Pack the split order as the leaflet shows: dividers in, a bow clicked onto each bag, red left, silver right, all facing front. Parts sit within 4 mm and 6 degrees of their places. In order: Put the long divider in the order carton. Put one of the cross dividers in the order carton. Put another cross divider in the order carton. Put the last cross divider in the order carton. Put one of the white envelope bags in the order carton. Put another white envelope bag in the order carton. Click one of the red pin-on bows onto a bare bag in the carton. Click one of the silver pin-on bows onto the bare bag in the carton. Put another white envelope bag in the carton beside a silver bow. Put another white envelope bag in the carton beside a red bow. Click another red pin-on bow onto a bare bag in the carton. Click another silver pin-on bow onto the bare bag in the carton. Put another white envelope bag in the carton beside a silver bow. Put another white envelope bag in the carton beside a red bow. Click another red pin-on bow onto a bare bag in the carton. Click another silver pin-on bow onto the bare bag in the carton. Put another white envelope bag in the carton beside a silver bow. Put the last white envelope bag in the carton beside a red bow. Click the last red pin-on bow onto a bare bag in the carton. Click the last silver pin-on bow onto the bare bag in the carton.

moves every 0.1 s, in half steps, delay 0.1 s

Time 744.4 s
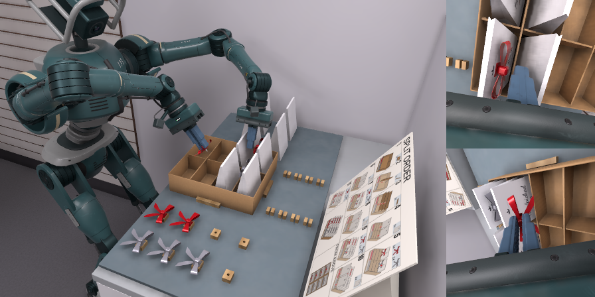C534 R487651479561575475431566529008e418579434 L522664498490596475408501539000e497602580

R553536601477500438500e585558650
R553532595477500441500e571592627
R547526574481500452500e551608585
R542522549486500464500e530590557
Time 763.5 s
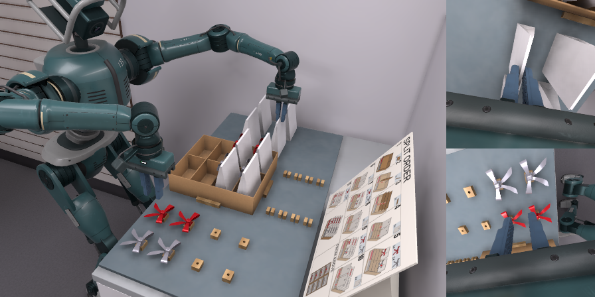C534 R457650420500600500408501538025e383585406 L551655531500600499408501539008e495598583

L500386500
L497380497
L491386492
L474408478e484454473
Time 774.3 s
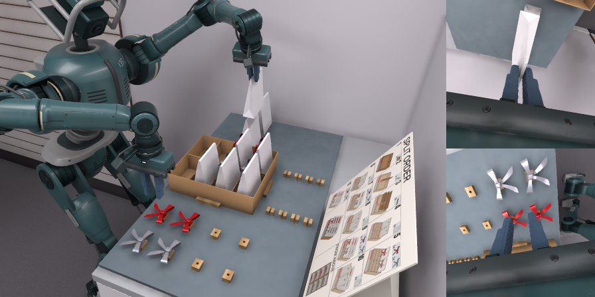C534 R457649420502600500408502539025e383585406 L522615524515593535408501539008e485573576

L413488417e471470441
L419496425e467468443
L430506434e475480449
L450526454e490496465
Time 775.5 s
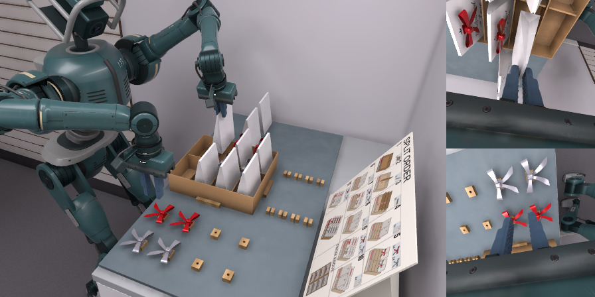C534 R457649420502600500408502539025e383585406 L498637503515593534408500539008e482572558

L500506500
hold
hold
L500506500498502499500
L500514500
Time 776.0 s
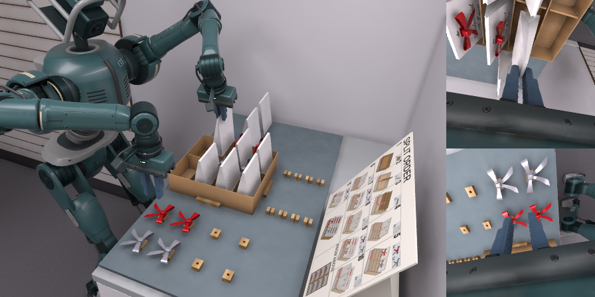C534 R457649420502600500408502539025e383585406 L498639503515593534408501539008e483573558

L500524500
L500530500
L500546500
L500560500
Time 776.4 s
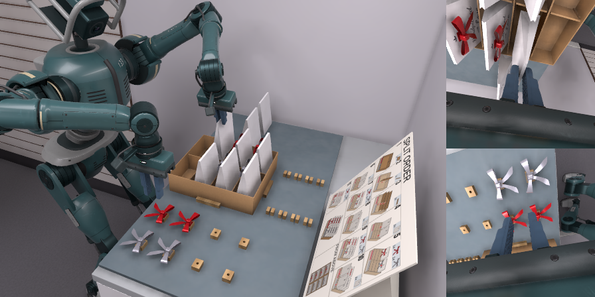C534 R457649420502600500408502539025e383585406 L498645503516593533408501540008e485576557

L500562500
L498550499
L497534500
L500522500498500499518
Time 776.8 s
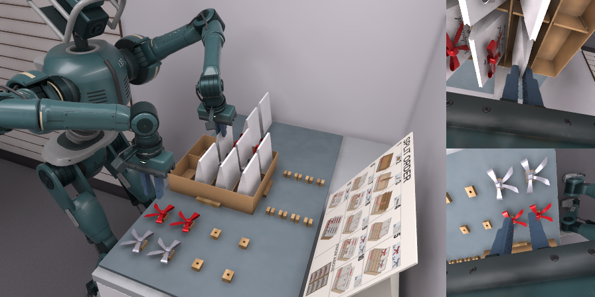C534 R457649420502600500408502539025e383585406 L498656503516593533408501540008e487580556

hold
L500502500500500500500
hold
hold
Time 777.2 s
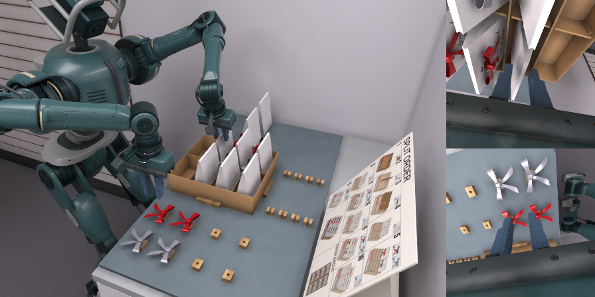C534 R457649420502600500408502539025e383585406 L498659503516593533408502540026e487581555

hold
L500486500
L499470502
L499456502
L499452502
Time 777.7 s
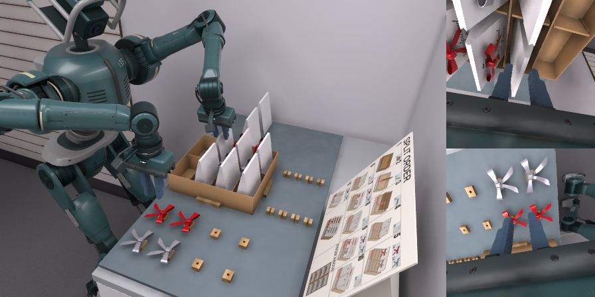C534 R457649420502600500408502539025e383585406 L498656503516593533408502540026e487580556

L500468500
hold
hold
hold
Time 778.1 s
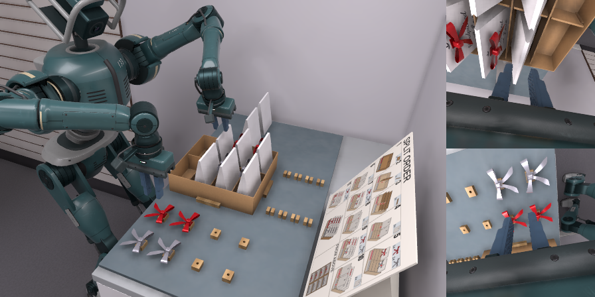C534 R457649420502600500408502539025e383585406 L498649503516593533408502540026e486577557

L500500500
B499500500
B490498500
B476496499
L496498502501500498500 B462494499
Le495494496 B456493499
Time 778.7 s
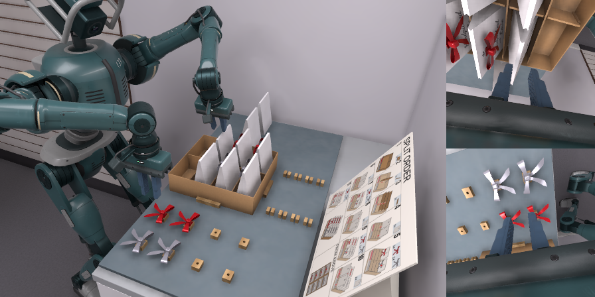C534 R453650421501600500408501539025e379585408 L494650504516593533408501540026e482577559

B461493499
B475495499
L504502498
hold
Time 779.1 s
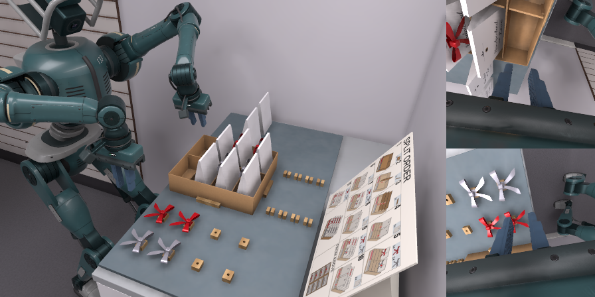C534 R436649427502600500408502540025e363585413 L478649510517593534408502540026e466577563

hold
hold
hold
hold
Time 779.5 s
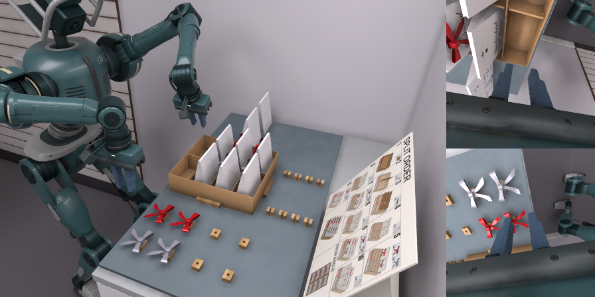C534 R438649427502600500408502540025e363585413 L479649509517593534408502540026e467577563

hold
R506496500 L510500495493500502500
R514496502 L522500493484500507500
R533506505 L546502489470500514500
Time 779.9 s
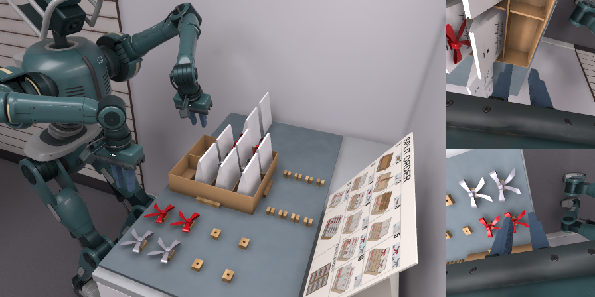C534 R439649427502600500408502540025e365585413 L481649508515595529408502540026e468578566

R554522507 L569504488456500520500
R576542513 L588506486445500524500
R589560516 L594504489444500526474
R595568515 L580504492452500522500
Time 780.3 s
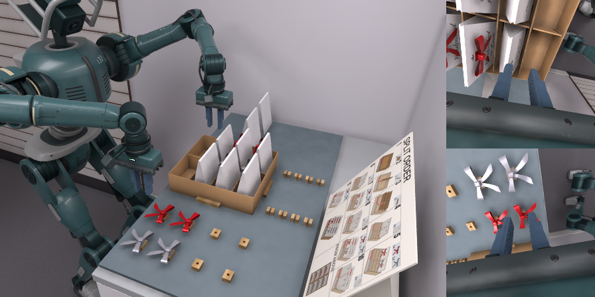C534 R451655429501600500408501540025e374587416 L495650506500600498408501540026e473584577

R596570514500498500500 L558502494464498514500
R588570515 L532502496478498507500
R575566514 L513502498
R553556509 L504502498
